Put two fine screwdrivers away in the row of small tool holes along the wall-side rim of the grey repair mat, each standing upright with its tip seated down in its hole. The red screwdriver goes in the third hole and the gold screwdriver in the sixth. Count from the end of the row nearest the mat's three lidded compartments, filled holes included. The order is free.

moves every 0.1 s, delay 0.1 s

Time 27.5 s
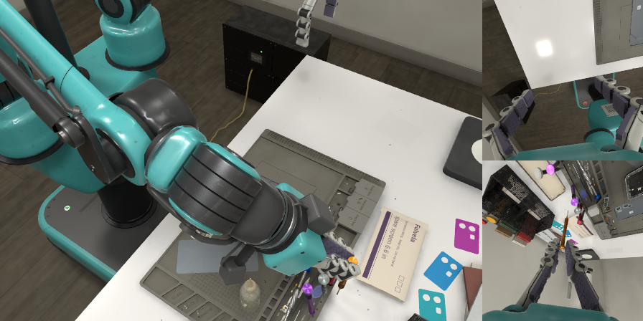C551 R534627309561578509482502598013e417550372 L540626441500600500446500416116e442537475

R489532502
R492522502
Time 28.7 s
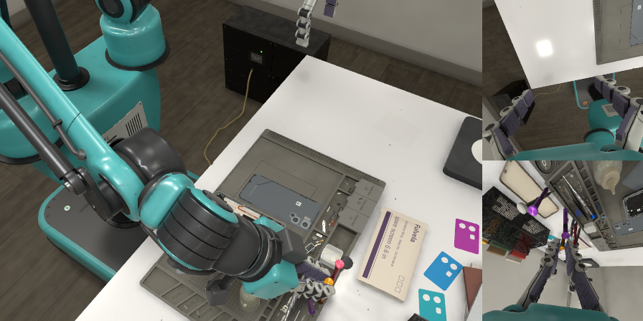C551 R529643309561578509483501599013e419552369 L540626442500600500446500416116e442537475

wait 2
R499499500
R499500500
hold
R499500500
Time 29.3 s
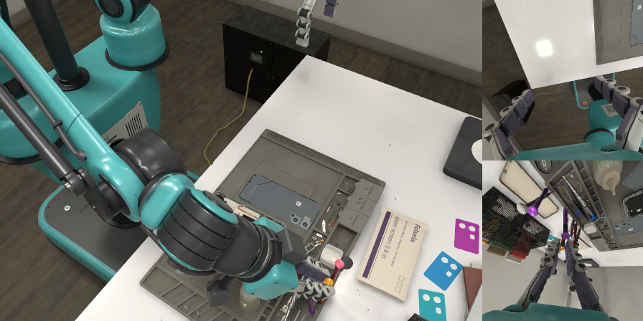C551 R529643309561578509483501599013e419552369 L540626442500600500446500416116e442537475

R499500501
R499501501
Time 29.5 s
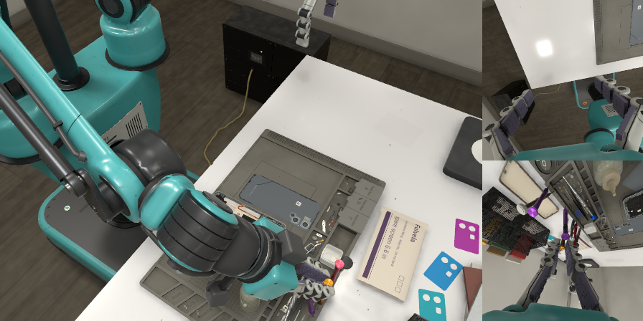C551 R529643309561578509483501599013e419552369 L540626442500600500446500416116e442537475

hold
R499501500
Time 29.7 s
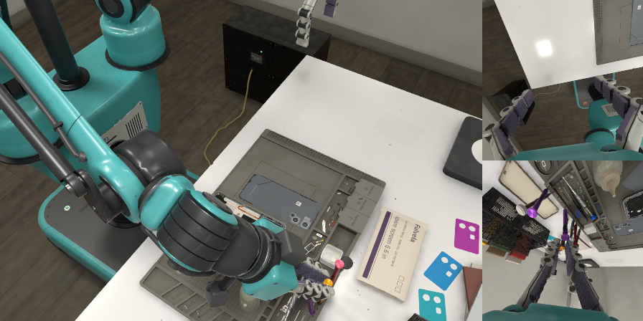C551 R529644309561578509483501599013e419552369 L540626442500600500446500416116e442537475

hold
R499500500
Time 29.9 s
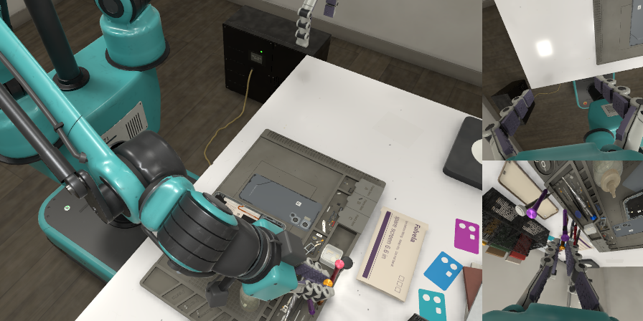C551 R529644309561578509483501599013e419552369 L540626442500600500446500416116e442537475

R499500500
R500501501
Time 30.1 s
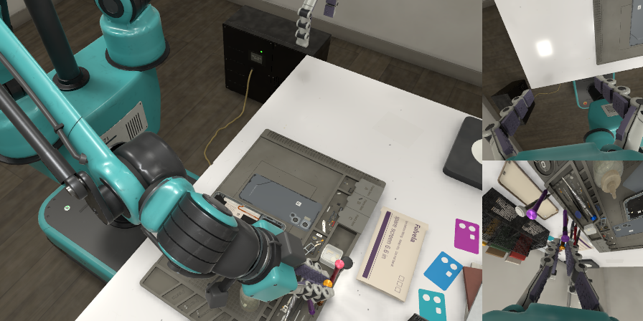C551 R529644309561578510483501599013e419552369 L540626442500600500446500416116e442537475

R500501501
R500502501
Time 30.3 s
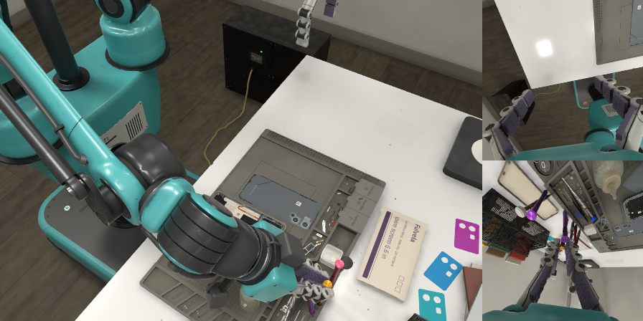C551 R529645309561578509483501599013e419552369 L540626442500600500446500416116e442537475

R499502501
R499502500
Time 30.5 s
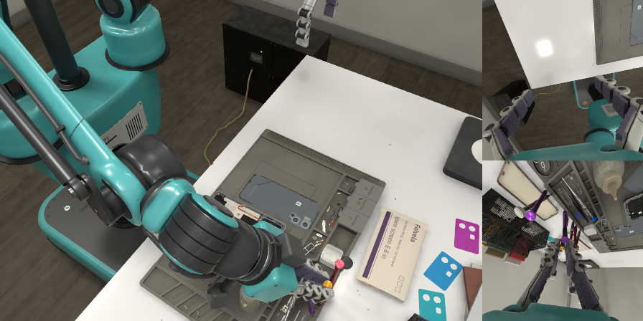C551 R529645309561578509483501599013e420553369 L540626442500600500446500416116e442537475

R499501500
R499500500
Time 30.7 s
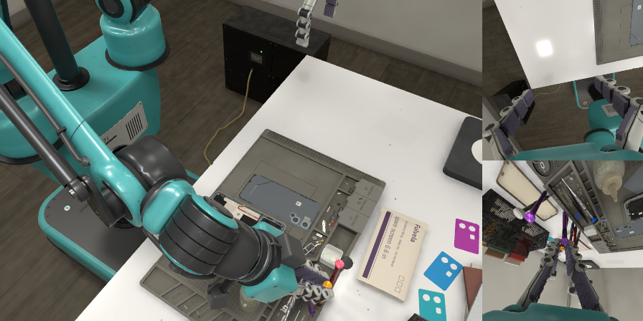C551 R529646309561578509483502599013e420553368 L540626442500600500446500416116e442537475

hold
hold
R499499501500500500510
